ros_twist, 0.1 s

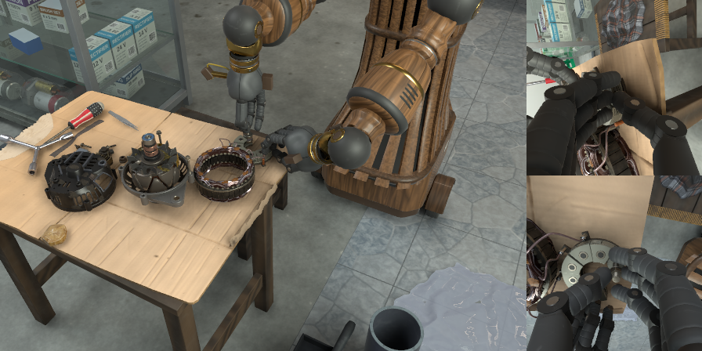R 494 -194 555, 0 0 -100, -97 -25 0, 8, tips 0 -11 145, 23 4 145, 0 14 147, -23 2 145. L 513 -112 526, -30 -79 -54, 20 50 -84, 0, tips 0 7 144, 23 -3 145, 0 -7 147, -23 -8 147. Camera 1271 288 1242, -64 -37 -68, -48 88 -2

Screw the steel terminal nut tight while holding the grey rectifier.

right_twist: {linear: {x: 0.003, y: 0.004, z: 0.008}, angular: {x: 0.00, y: 0.00, z: -0.05}}
right_gripper: {position: 0.000}
right_thumb: {thumb_x: 0.000, thumb_y: -0.049, thumb_z: 0.023}
right_index: {index_x: 0.000, index_y: 0.000, index_z: 0.000}
right_middle: {middle_x: 0.000, middle_y: 0.066, middle_z: 0.022}
right_ring: {ring_x: 0.000, ring_y: 0.000, ring_z: 0.000}
left_twist: {linear: {x: 0.000, y: 0.000, z: 0.000}, angular: {x: 0.00, y: 0.00, z: 0.00}}
left_gripper: {position: 0.000}
left_thumb: {thumb_x: 0.000, thumb_y: 0.000, thumb_z: 0.000}
left_index: {index_x: 0.000, index_y: 0.000, index_z: 0.000}
left_middle: {middle_x: 0.000, middle_y: 0.000, middle_z: 0.000}
left_ring: {ring_x: 0.000, ring_y: 0.000, ring_z: 0.000}
